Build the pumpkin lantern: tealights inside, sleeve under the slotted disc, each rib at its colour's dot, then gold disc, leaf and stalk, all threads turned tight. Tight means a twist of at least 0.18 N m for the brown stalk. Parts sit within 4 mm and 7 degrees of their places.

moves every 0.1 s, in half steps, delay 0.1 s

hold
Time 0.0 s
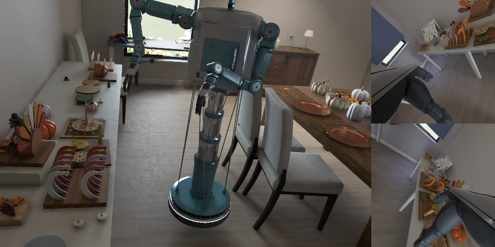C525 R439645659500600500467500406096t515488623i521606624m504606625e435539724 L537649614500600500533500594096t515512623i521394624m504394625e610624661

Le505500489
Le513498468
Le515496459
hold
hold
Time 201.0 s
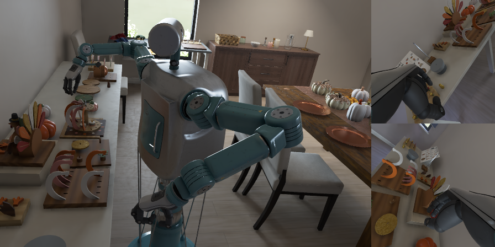C525 R372641602492600502468499405013t515533624i524561625m506561626e440593661 L492654406500600500600500490020t517478606i517429608m506456574e575580431

R523508367497470489500
R523512369499470489500
R523518369499470489500
R523524369499470489500
R522532371501472490500e413532415
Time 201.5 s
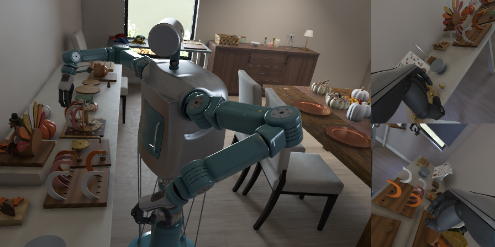C525 R379645564503600500498500400013t515533624i524561625m506561626e416601646 L492654406500600500600500490020t517478606i517429608m506456574e575580431

R523542376501474490500
R521558383500478494500
R519578399499482496500
R511598435501490498500
R506608469
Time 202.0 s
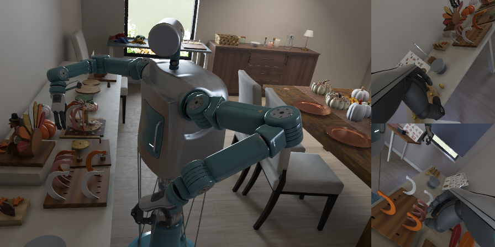C525 R383663537509600502516501401013t515533624i524561625m506561626e400611624 L492654405500600500600500490020t517478606i517429608m506456574e575580430

R502596492e500532485
R500572500498500499500e502520494
R499538502
hold
hold
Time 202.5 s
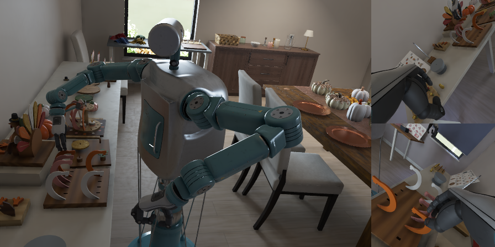C525 R384678536510600502516500401013t515533624i524561625m506561626e401617622 L492654405500600500600500490020t517478606i517429608m506456574e575580431

hold
hold
R499512496
R500524494501498502500
R501530496
R501526498
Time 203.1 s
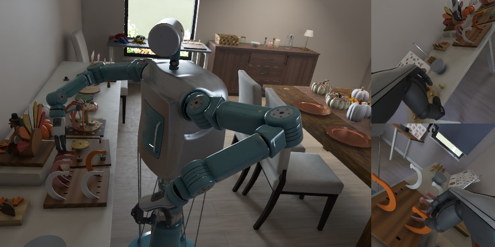C525 R383681535509600502517501401013t515533624i524561625m506561626e400618621 L492654405500600500600500490020t517478606i517429608m506456574e575580431

R500516500
hold
hold
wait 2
Rt500504500i500496500m500495499
Rm500495499
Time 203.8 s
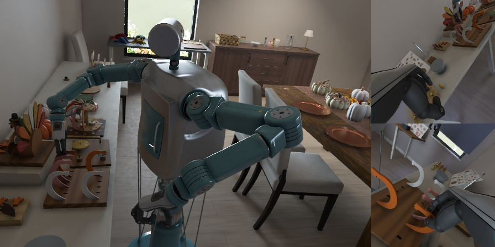C525 R383684535508600502517501401009t515535624i524559625m506558625e400619621 L492654405500600500600500490020t517478606i517429608m506456574e575580431

Ri500496500m500495500
Rt500503500i500495500m500496500
Rt500503500m500496500
Rt500499500i500495500m501500500
Rt500502499i499499499m500499499
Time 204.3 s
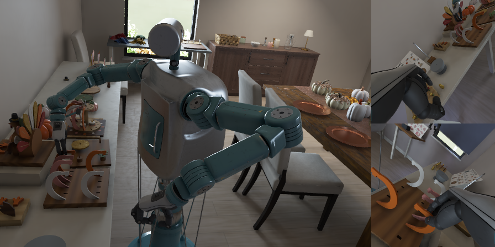C525 R383684535508600502517501401003t515536625i524554626m506554625e400619621 L492654405500600500600500490020t517478606i517429608m506456574e575580431

Rt500507498i499499499m500498499
Rt501511497i499498499m499496498
Ri499496499
R500496500t501509497i499495498m499495498
R498488499m500494498
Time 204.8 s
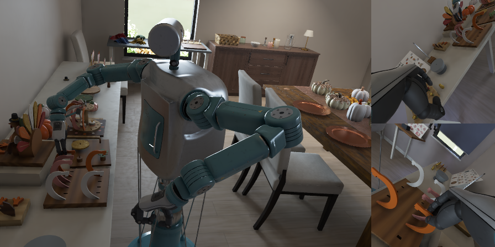C525 R383683535508600502517501401001t515538624i524554625m506554625e400619621 L492654405500600500600500490020t517478606i517429608m506456574e575580431

R498484499
Rm500495498
hold
hold
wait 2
R498474501
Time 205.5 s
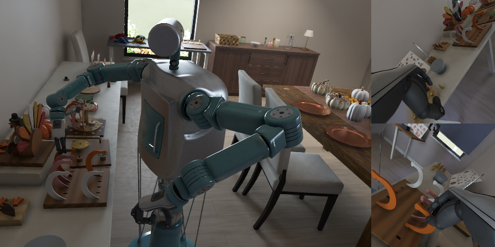C525 R383682535508600502517501401001t515538624i524554625m506553625e400618621 L492654405500600500600500490020t517478606i517429608m506456574e575580431

R497448510500502500500
R500426537500508500500
R506418570500512500500
R511420598498522501500
R515434614498530501500
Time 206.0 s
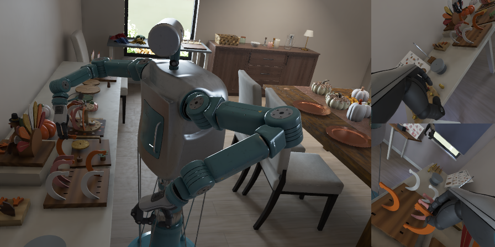C525 R384664548507600501507500400001t515538624i524554625m506553625e407609635 L492654405500600501600500490020t517478606i517429608m506456574e575580431

R515444622499536502500
R512450623500538500500
R511456627500540500500
R511460629499540502500e626444571
R508462631499540502500e628454555
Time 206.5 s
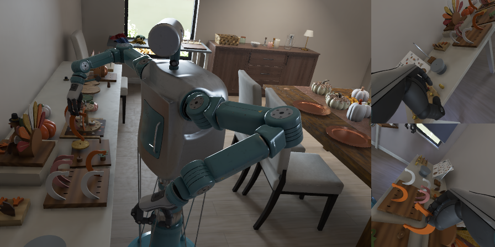C525 R388650584505600497470499405001t515538624i524554625m506553625e435594659 L492654406500600501600500490020t517478606i517429608m506456574e575580431

R505466630499540502500
R500468631502540501500
R496470631502540501500
R493472633501540502500
R489474634501540502500
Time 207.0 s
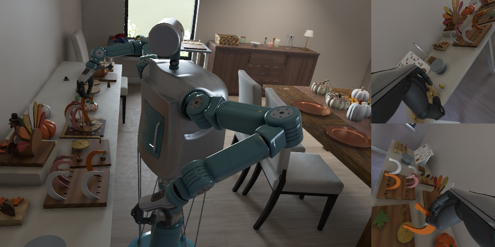C525 R388642618502600496437498422001t515538624i524554625m506553625e464586665 L492654405500600501600500490020t517478606i517429608m506456574e575580431

R483476632501540502500
R479478631501542502500
R475480630503542503500
R470482629504540501500
R462484626502540501500
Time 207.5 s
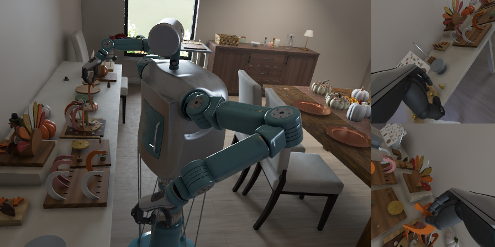C525 R383637649499600497415497447001t515538624i524554625m506553625e474585664 L492654405500600501600500490020t517478606i517429608m506456574e575580431

R456488625501540502500
R452492626503540503500
R446498622504538501500
R441508619504530501500
R440520608504522501500
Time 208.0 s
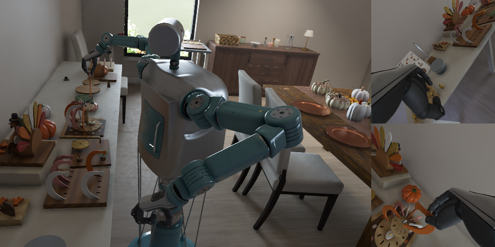C525 R371636681497600498403497477001t515538624i524554625m506553625e462587665 L492654405500600501600500490020t517478606i517429608m506456574e575580431

R455538577504514501500
R470560542
R487590509t500509497i499496499m499494497
R497614489
R502626478
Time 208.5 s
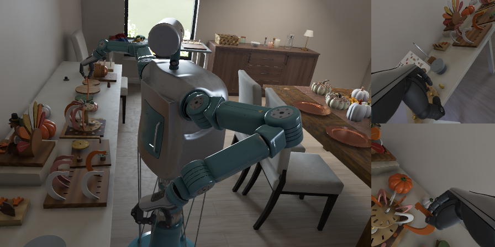C525 R365658691496600500401496483001t515538624i524554625m506553625e451596664 L492654405500600501600500490020t517478606i517429608m506456574e575580431

R502624478
R503600482
R503572488
R502540494
R501520498
